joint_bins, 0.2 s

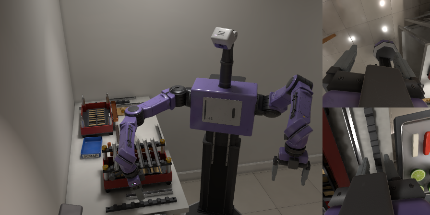R joints 83 42 95 61 -44 -110 -63, 605 -294 952, -12 23 -97, 89 45 -1, 39. L joints 141 18 17 64 5 -98 36, 601 300 1162, 0 0 -100, 0 -100 0, 94. Torso joints 780. Base. Camera 1667 109 1975, -85 -24 -46, -27 96 -1

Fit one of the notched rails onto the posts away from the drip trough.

121 126 124 124 121 141 118 105 128 128 128 129 128 128 128 255 128 128 128 128
